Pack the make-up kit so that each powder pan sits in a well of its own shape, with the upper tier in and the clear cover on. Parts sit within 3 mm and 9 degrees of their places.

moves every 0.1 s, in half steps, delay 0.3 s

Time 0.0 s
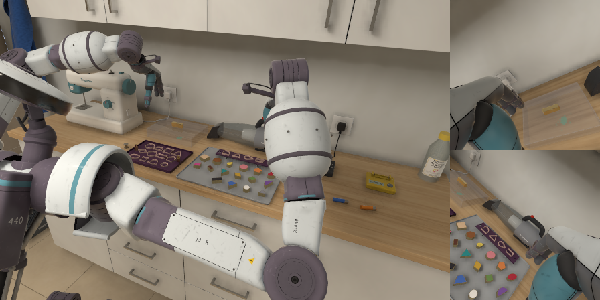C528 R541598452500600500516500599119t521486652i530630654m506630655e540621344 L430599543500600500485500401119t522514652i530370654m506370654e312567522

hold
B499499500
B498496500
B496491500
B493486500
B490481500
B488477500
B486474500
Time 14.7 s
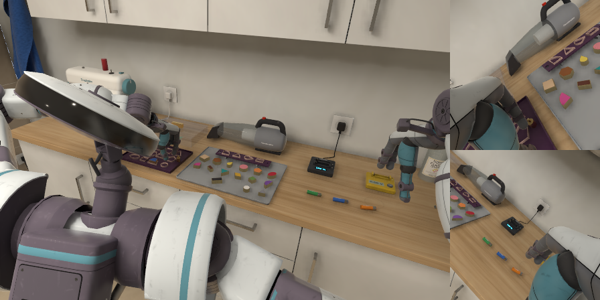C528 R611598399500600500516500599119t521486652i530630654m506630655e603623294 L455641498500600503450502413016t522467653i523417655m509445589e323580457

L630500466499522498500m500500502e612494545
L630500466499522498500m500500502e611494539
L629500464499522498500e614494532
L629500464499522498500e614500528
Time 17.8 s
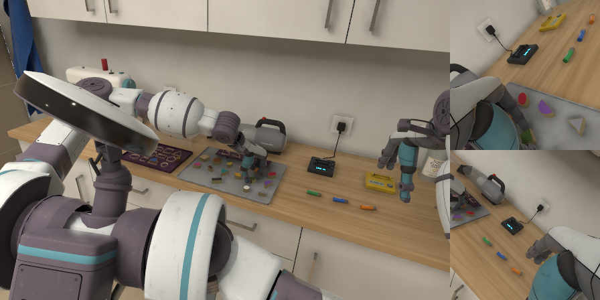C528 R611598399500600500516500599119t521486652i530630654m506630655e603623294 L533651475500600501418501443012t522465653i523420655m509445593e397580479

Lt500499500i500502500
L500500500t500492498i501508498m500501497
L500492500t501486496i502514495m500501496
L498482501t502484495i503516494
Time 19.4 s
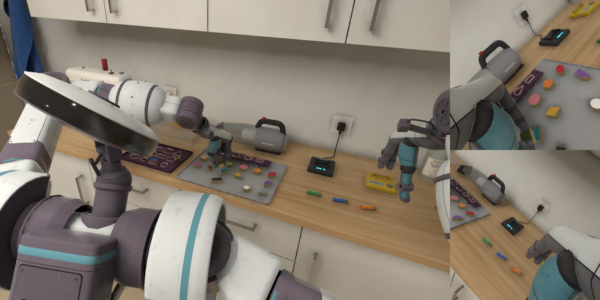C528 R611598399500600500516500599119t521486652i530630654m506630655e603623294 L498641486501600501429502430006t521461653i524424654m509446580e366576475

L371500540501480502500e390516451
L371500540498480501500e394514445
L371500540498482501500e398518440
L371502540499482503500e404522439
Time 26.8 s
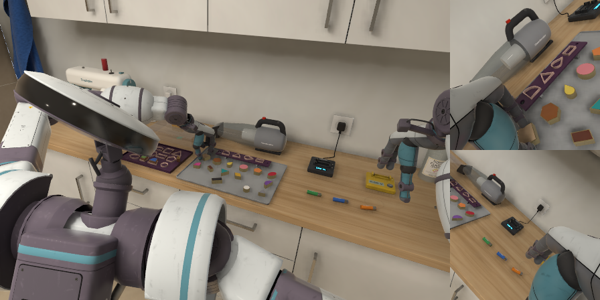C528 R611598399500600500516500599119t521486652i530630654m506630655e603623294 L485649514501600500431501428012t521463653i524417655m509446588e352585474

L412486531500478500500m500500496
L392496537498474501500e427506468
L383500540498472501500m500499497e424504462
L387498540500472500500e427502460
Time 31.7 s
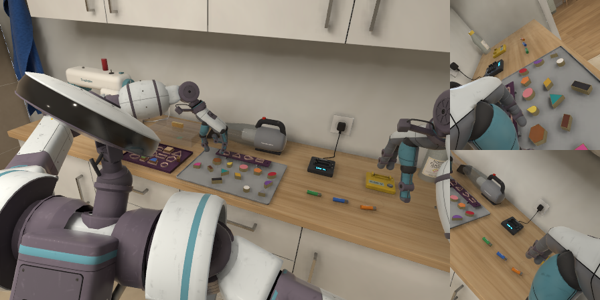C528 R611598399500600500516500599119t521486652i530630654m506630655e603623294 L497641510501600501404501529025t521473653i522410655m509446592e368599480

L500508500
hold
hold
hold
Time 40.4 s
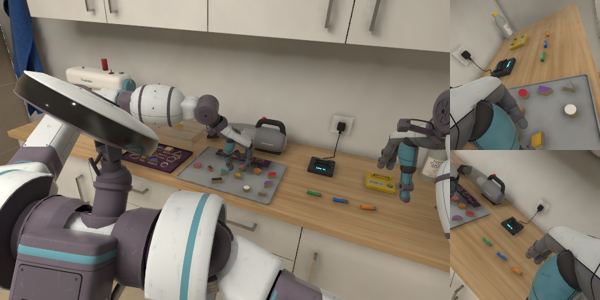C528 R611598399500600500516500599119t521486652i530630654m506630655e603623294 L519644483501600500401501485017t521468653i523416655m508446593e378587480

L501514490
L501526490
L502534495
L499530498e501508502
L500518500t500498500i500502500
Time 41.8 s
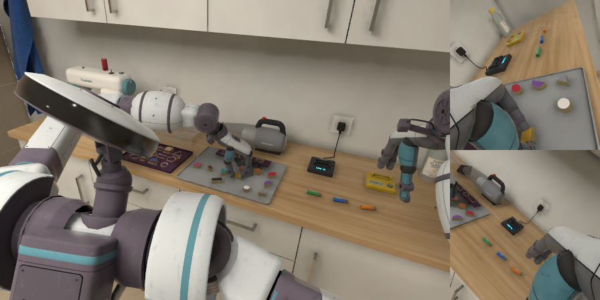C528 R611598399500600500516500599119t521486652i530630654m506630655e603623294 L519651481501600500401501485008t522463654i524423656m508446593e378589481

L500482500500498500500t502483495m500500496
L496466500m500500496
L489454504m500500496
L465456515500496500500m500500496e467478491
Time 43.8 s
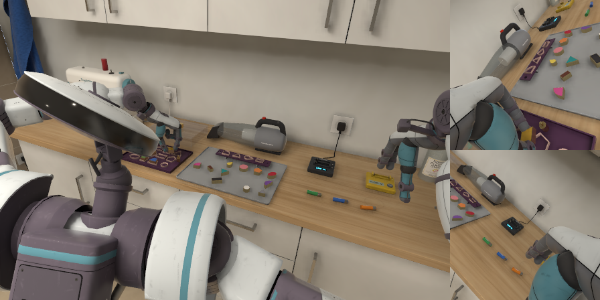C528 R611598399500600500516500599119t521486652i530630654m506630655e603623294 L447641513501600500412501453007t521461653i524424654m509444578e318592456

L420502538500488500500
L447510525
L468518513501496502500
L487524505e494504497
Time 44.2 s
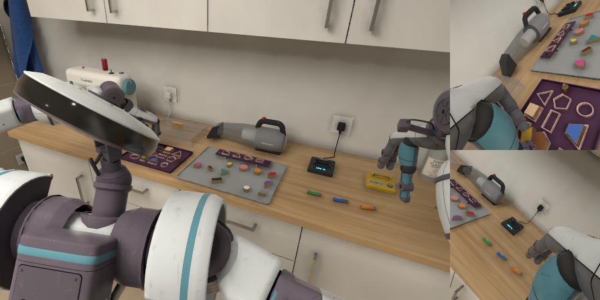C528 R611598399500600500516500599119t521486652i530630654m506630655e603623294 L424641523501600500417501444007t521461653i524424654m509444578e306595447

L497524502e497500499
L500516500
L500510500
L500504500
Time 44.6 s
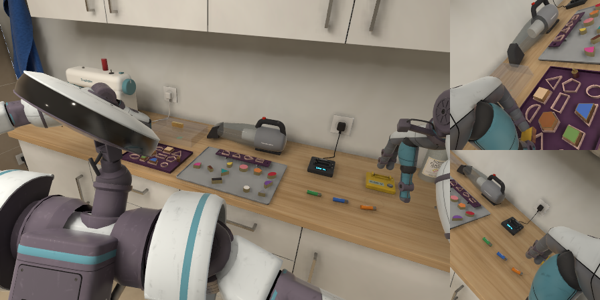C528 R611598399500600500516500599119t521486652i530630654m506630655e603623294 L416644527501600500419501441007t521461653i524424654m509444578e303597444

hold
hold
hold
L500500500498498501500
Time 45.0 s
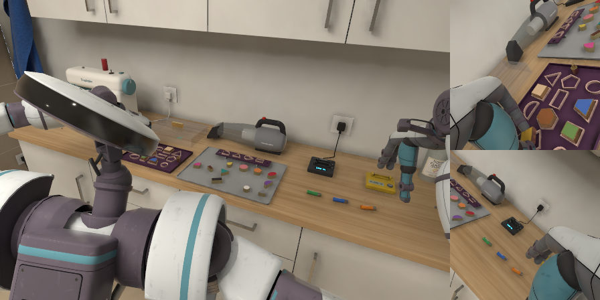C528 R611598399500600500516500599119t521486652i530630654m506630655e603623294 L416646527501600500419501441007t521461653i524424654m509444578e303597444

L501500502497496504500
L499502503
L501504502498498501500
L500512500
L500518500
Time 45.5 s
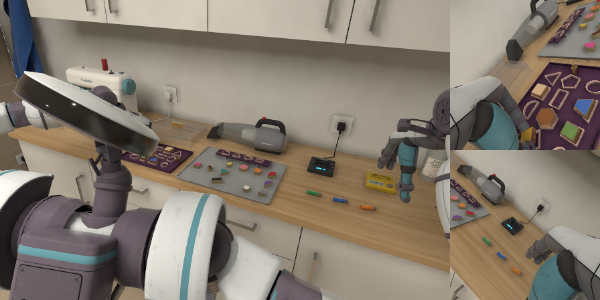C528 R611598399500600500516500599119t521486652i530630654m506630655e603623294 L416646527500600500420500440007t521461653i524424654m509444578e303597444

L500518500t504483495
L500510500t503487496i502512496
L500504500t501496499i501504499
L500504500t499500500i500499500
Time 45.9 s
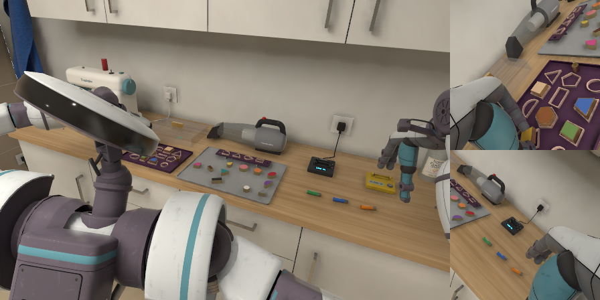C528 R611598399500600500516500599119t521486652i530630654m506630655e603623294 L416649527499600499421499439007t521461653i524424654m509444578e304598444

Lt499501500
L500500500i500499500
L500494500t500501500
L500486500t500503500i499497500
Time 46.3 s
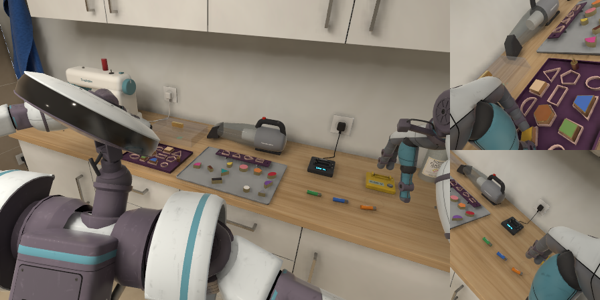C528 R611598399500600500516500599119t521486652i530630654m506630655e603623294 L416650527499600499421499439008t522462653i524424655m509444578e304598444

L503470498t500504500i499497500
L510458497500504500500t500501500i499499500m500500501e508480502
L531460490500510500500t500503500i499496500m500500502
L555474483500518500500t500503500i499496500m500502509
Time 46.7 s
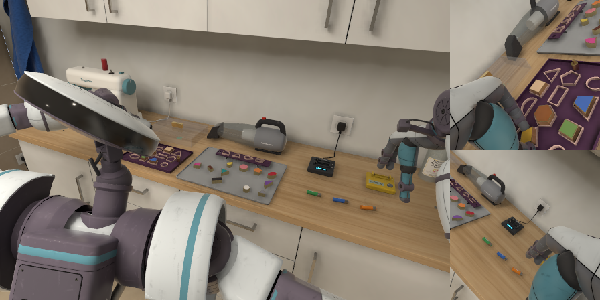C528 R611598399500600500516500599119t521486652i530630654m506630655e603623294 L416649527499600499421499439011t521464653i524422655m509444578e304598444

L585488475500526500500m500501510
L605496471500532500500i500498500m500500505e558492550
L618500466500536500500i500499500m500500503e567490559
L622502464499538498500m500500503e574492559
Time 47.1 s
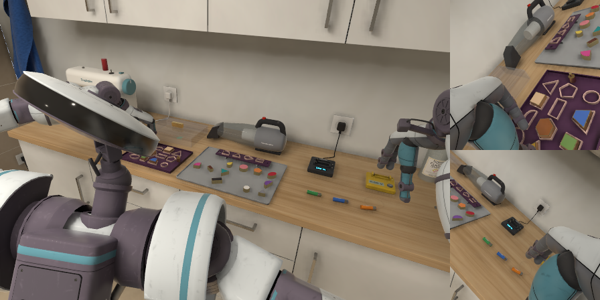C528 R611598399500600500516500599119t521486652i530630654m506630655e603623294 L422642525499600499417499444016t521467653i523417655m509445581e307595447

L624500463499538498500m500500503
L622502464499538498500m500500503
L622500464499538498500m500500503e591504557
L622500464499538498500e597504554
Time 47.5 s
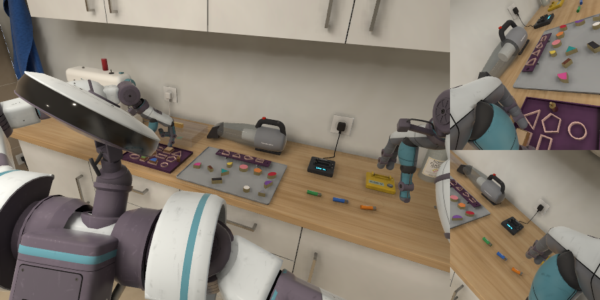C528 R611598399500600500516500599119t521486652i530630654m506630655e603623294 L444641518499600499406499466018t521469653i523415655m509446588e320593458

L624498463501538497500e604506552
L624502463502538499500e610514549
L622500464502538499500e613508542
L622502464499538498500e617514538
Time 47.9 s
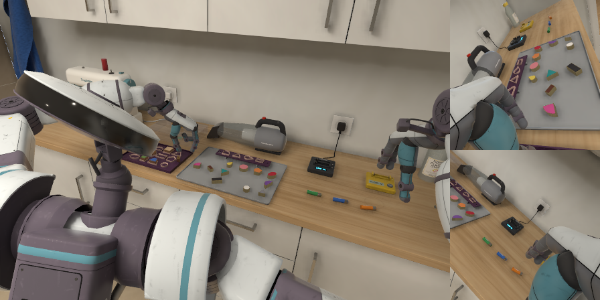C528 R611598399500600500516500599119t521486652i530630654m506630655e603623294 L466641512499600499401499489018t521469653i523415655m509446592e338594470

L622498464499538498500e623514532
L622502464499538498500e632516527
L622500464502538499500e634514519
L623500466502538499500e639516511
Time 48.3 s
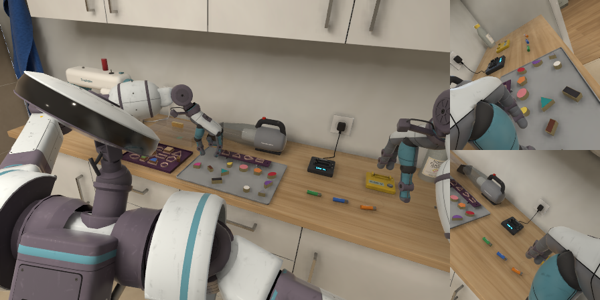C528 R611598399500600500516500599119t521486652i530630654m506630655e603623294 L494641503500600500402500519018t521469653i523415655m509446593e362596479

L624500463502538499500e643512502
L622502464502538499500e647510493
L620500465502538499500e650506482
L614500466502536499500e643492473
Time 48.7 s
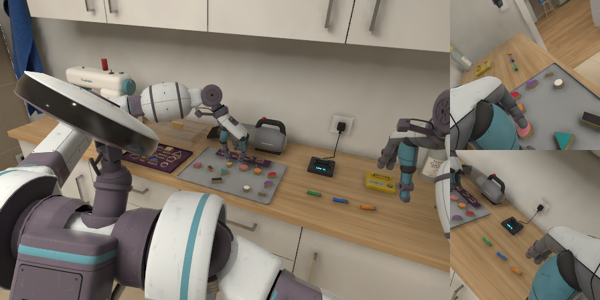C528 R611598399500600500516500599119t521486652i530630654m506630655e603623294 L518641496500600499411500545018t521469653i523415655m509446593e389599483

L597500469502530499500e622474468
L574500477502522499500e594480471
L545502486502514499500
L524508494500508500500
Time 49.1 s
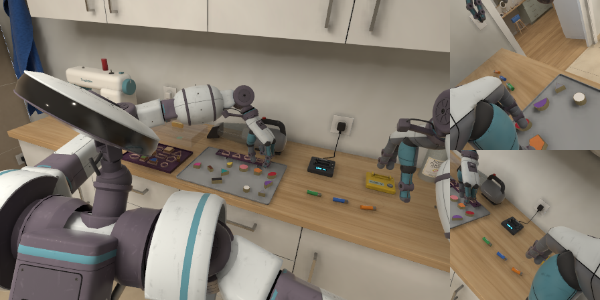C528 R611598399500600500516500599119t521486652i530630654m506630655e603623294 L540641489500600499424501565018t521469653i523415655m509446593e419600479

L509510500
L504510500
hold
L500504500
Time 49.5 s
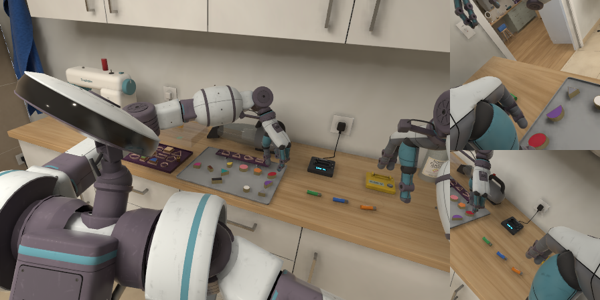C528 R611598399500600500516500599119t521486652i530630654m506630655e603623294 L554642485500600500434500575018t521469653i523415655m509446593e434598475

hold
hold
hold
L495506496
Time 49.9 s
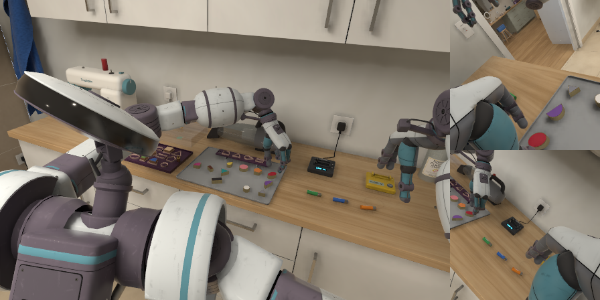C528 R611598399500600500516500599119t521486652i530630654m506630655e603623294 L554644485500600500434500575018t521469653i523415655m509446593e435599475

L492512491
L492524491500498500500
L497532495
L499530498
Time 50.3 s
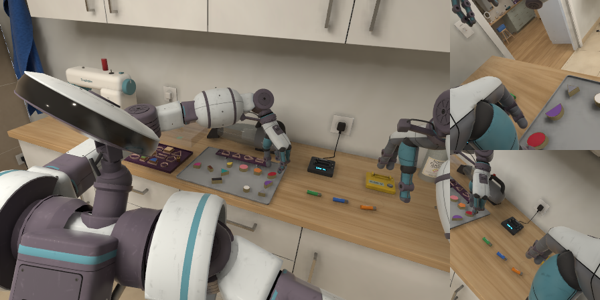C528 R611598399500600500516500599119t521486652i530630654m506630655e603623294 L554645484500600500434500575018t521469653i523415655m509446593e434600475

L500520500t500499500i500502500e498504501
Lt500495500i500506500
L498504501
L500502500t500496500i501506500
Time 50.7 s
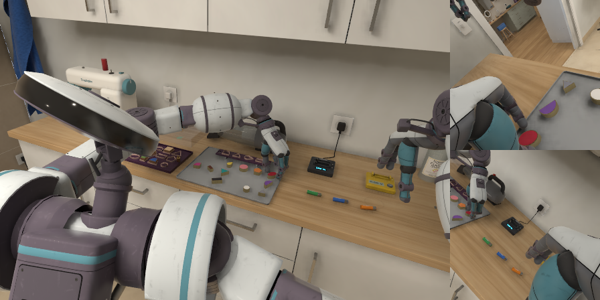C528 R611598399500600500516500599119t521486652i530630654m506630655e603623294 L553650483500600500434500575018t521469653i523415655m509446593e432603476

Lt500496500i501506500
Li501506500
Lt500497499i500504499
Lt501490497i501510496m500500497
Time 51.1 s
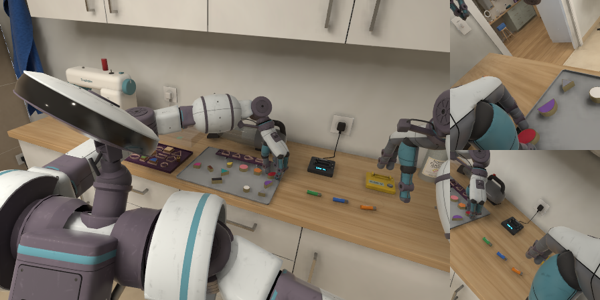C528 R611598399500600500516500599119t521486652i530630654m506630655e603623294 L553651483500600500434500575011t521465653i523421655m509446593e432603476

L500500500t502484495i503516494m500501496
L500492500t502483495
L498482501t502483495i503516495m500500496
L496466500m500500496
L489456501500496500500m500500496
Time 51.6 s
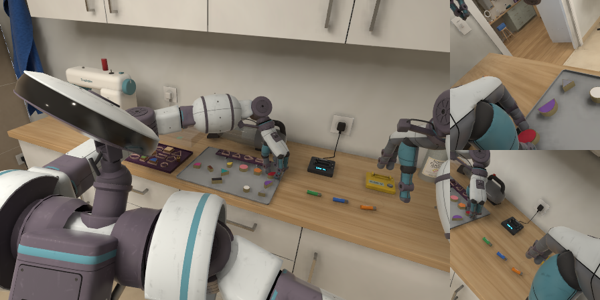C528 R611598399500600500516500599119t521486652i530630654m506630655e603623294 L553651483500600500434500575009t521464653i524423655m509446591e432603476

L469458506500486500500m500500496e454468512
L442470512500474500500
L410484519500460500500i502517495m500500496
L387494524498452501500e344474525
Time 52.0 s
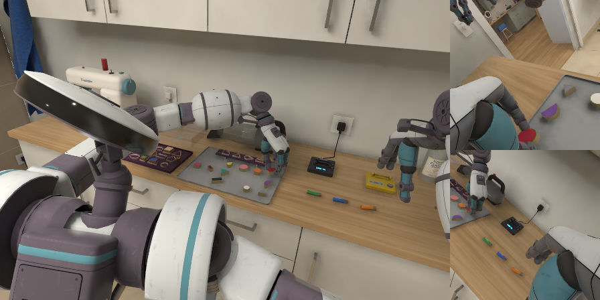C528 R611598399500600500516500599119t521486652i530630654m506630655e603623294 L552645483500600500433500574008t522463653i524423655m509446586e431600476

L376498528497446499500t502484496m500499497e330466515
L372500526499444498500e332460502
L372502526499444498500e337462491
L374498525500444500500m500499499e348456478
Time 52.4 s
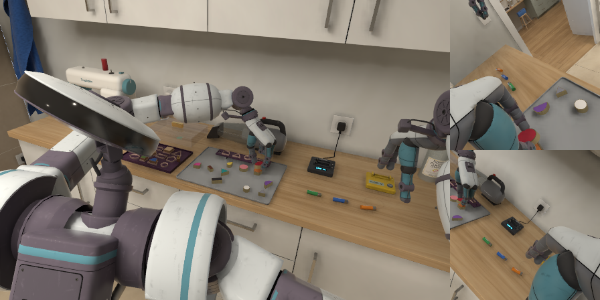C528 R611598399500600500516500599119t521486652i530630654m506630655e603623294 L537641487500600501417499556008t522463653i524423655m509446581e408594481

L375498526498444501500e356458468
L374498525498444501500e365454459
L373500527499444498500e371454450
L375500526500444500500e377458445
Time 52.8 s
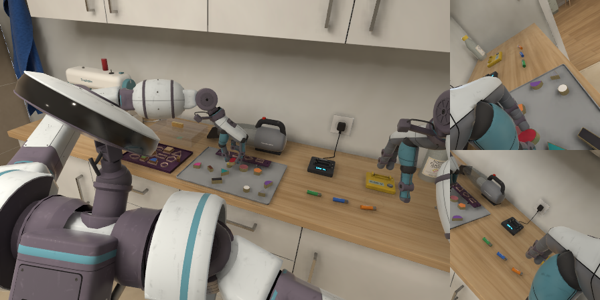C528 R611598399500600500516500599119t521486652i530630654m506630655e603623294 L511641493500600501402500519008t522463653i524423655m509445579e375586479

L375500526500444500500e389462441
L375498526500444500500e399464438
L375500526498444501500e402484440
L374498525499444503500e403516446
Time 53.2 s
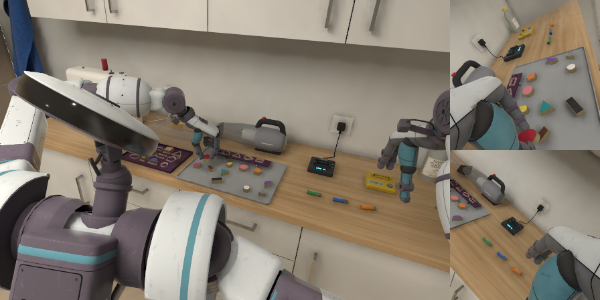C528 R611598399500600500516500599119t521486652i530630654m506630655e603623294 L489641498501600500401501485009t522463653i524423655m509445579e348577470

L375500526499444503500
L374500529501444502500e414542449
L376500528501444502500
L375502526499444503500
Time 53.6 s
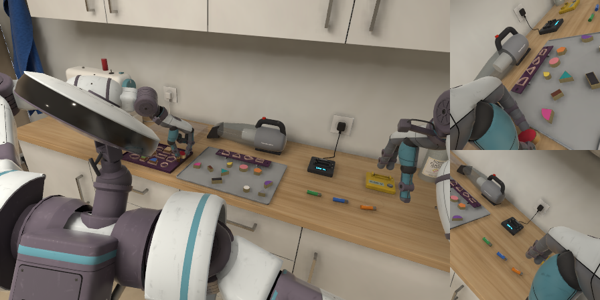C528 R611598399500600500516500599119t521486652i530630654m506630655e603623294 L460641503501600500417501444009t522463653i524423655m509445579e327575458

L378498527499446503500
L384498526499448503500e448534456
L400500522501456502500
L420504517500464504500
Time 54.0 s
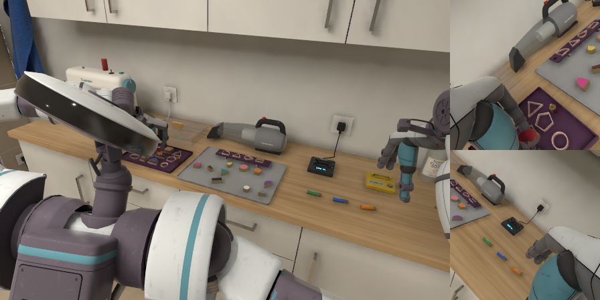C528 R611598399500600500516500599119t521486652i530630654m506630655e603623294 L435641509502600500445501416009t522463653i524423655m509445579e310582447

L450512512500476504500
L474518507499486503500
L490524503
L497522502
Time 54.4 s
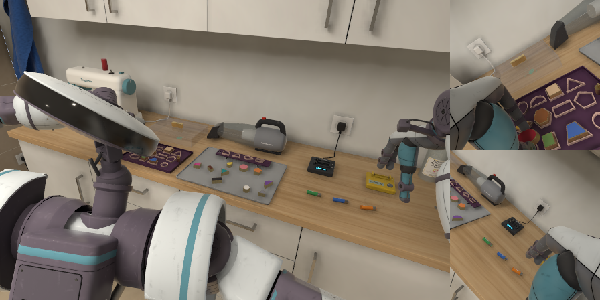C528 R611598399500600500516500599119t521486652i530630654m506630655e603623294 L414641513502600500474501403009t522463653i524423655m509445579e300588438

L501516502
L500508500501500502500
L500502500
hold
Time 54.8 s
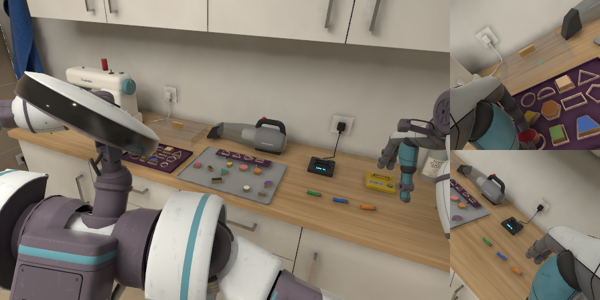C528 R611598399500600500516500599119t521486652i530630654m506630655e603623294 L410645514501600500480501402009t522463653i524423655m509445579e299590437

hold
L501500502501500502500
L501502502500500504500
hold
L500506500
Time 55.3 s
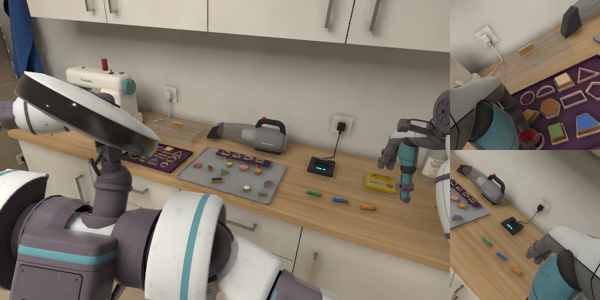C528 R611598399500600500516500599119t521486652i530630654m506630655e603623294 L410646514500600501480501402009t522463653i524423655m509445579e299590438

L500512500
L499518498
L500514500
L500510500t502488497i502512496
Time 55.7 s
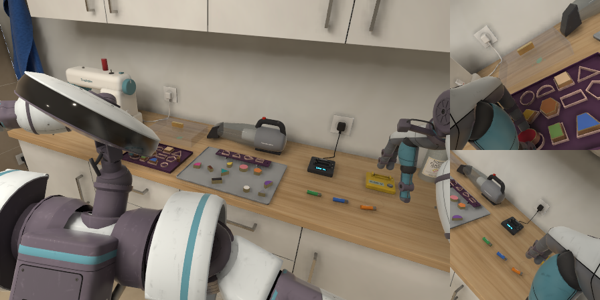C528 R611598399500600500516500599119t521486652i530630654m506630655e603623294 L411647515498600501480501402009t522463653i524423655m509445579e300590439

L500506500t501496499i501504499
Lt500501500i500499500e499496498
hold
Lt500501500
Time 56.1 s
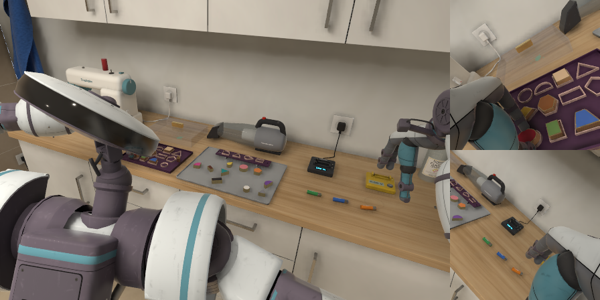C528 R611598399500600500516500599119t521486652i530630654m506630655e603623294 L410649515499600501480500402009t522463653i524423655m509445579e300591439

L500494500t500501500i500499500
L500484500t500503500i500497500
L500462500t500504500i499496500
L503446498t500501500i499498500m500500501
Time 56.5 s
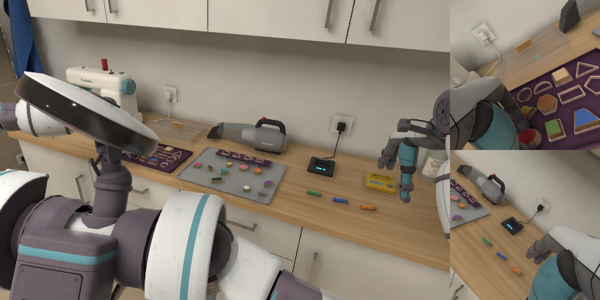C528 R611598399500600500516500599119t521486652i530630654m506630655e603623294 L410650514499600501480501402012t522465653i524421655m509445579e300591439

L515446494t500503500i499496500m500501507e509474504
L529460486500498500500t500506500i499493500m500502509e518470513
L549476477499494498500t500510500i499490499m500503507e531474526
L565492468499492498500t500509500i499491499m500502505e542478538
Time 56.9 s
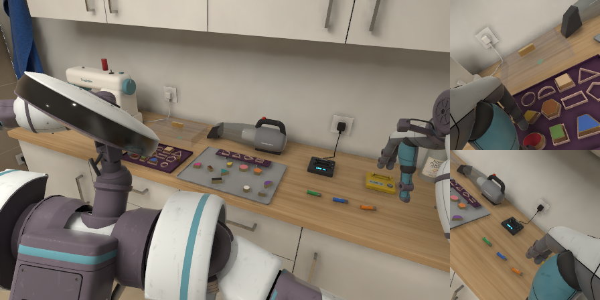C528 R611598399500600500516500599119t521486652i530630654m506630655e603623294 L411643514499600501480501402017t521468653i523418655m509445579e300589438

L566498470499492498500t500505500i499494500m499499505e545476539
L556500473500494500500
L536500482m500498503
L517500490500498500500
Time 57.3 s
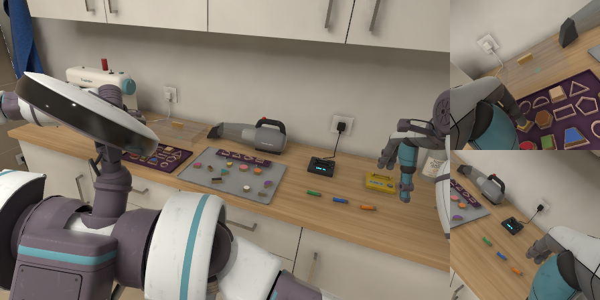C528 R611598399500600500516500599119t521486652i530630654m506630655e603623294 L419638510500600501483501401028t521476653i522409654m509448588e305584443

L505500497
hold
hold
hold
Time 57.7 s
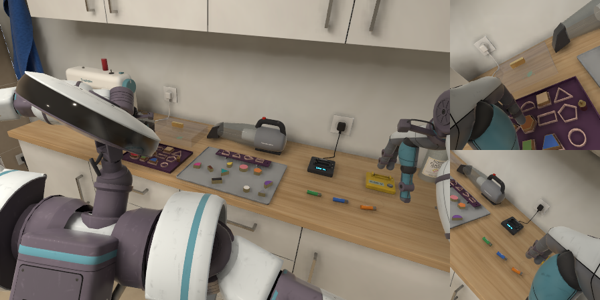C528 R611598399500600500516500599119t521486652i530630654m506630655e603623294 L428638506500600501487501401032t521478653i521405655m509446592e311581448

Lt500501500i500499500m500500501
Lt500509502i501491501m499499514
Lt500521502i506477502m498488539
Lt500528500i511470499m497456556
Lt501523498i509479498m500435546
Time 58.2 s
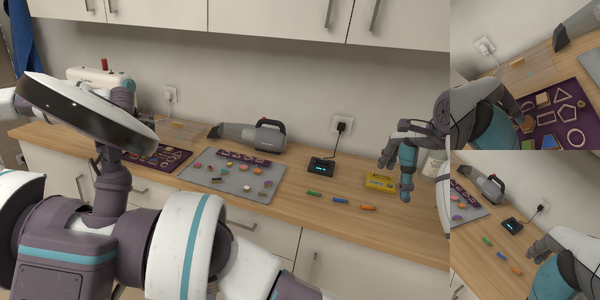C528 R611598399500600500516500599119t521486652i530630654m506630655e603623294 L428638506500600501487501401033t521478653i521405655m509446593e312581448

Lt500517497i507487497m502444523
Lm503468504
Lm502482500
hold
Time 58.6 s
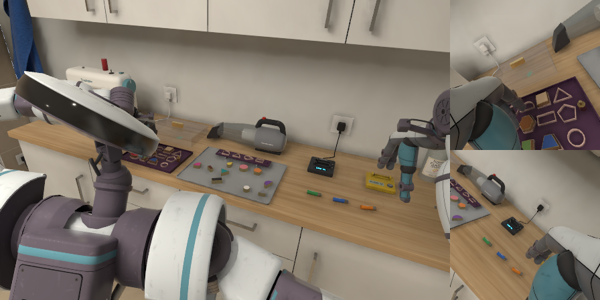C528 R611598399500600500516500599119t521486652i530630654m506630655e603623294 L428638506500600501487501401101t521507654i531375655m507396654e312581448

Lt500495501i500504501m500504500
L502500499t500491502i500507501m500511500
L507500496t500488501i500510501m500511500
L517500493500498500500t500488500i500510500m500509500
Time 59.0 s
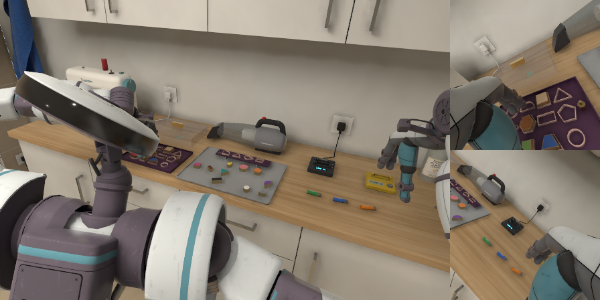C528 R611598399500600500516500599119t521486652i530630654m506630655e603623294 L428638506500600501487501401119t521514652i534371654m509371655e312581448

L527500487500496500500t500490500i500510500m500509500
L540500482500494500500t500490500i500510500m500510500
L547500478500494500500t500490500i500510500m500511500e543478528
L551500476500494500500t500489500i500510500m500511500e546476529
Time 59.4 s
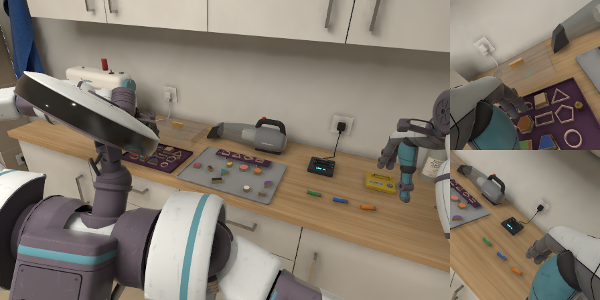C528 R611598399500600500516500599119t521486652i530630654m506630655e603623294 L429638505500600501487501401098t521501653i533382655m509383655e313580449

L550500474500494500500t500490500i500510500m500511500e548476528
L550500474500494500500t500490500i500510500m500511500
L551500476500494500500t500491500i500511500m500511500
L553500475498494501500t500491500i500511500m500511500
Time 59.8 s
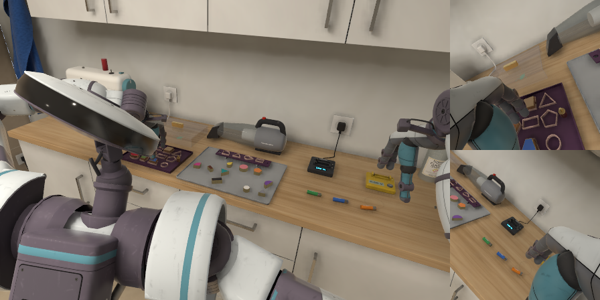C528 R611598399500600500516500599119t521486652i530630654m506630655e603623294 L439638500500600501492501400070t521487653i533396655m509398655e321577454

L553500475500494500500t500491500i500511500m500511500
L551500476500494500500t500491500i500507500m500506500e558480525
L551502476500494500500t500491500i500507500m500505500e558476522
L551500476500494500500t500499499i500503499m500502499
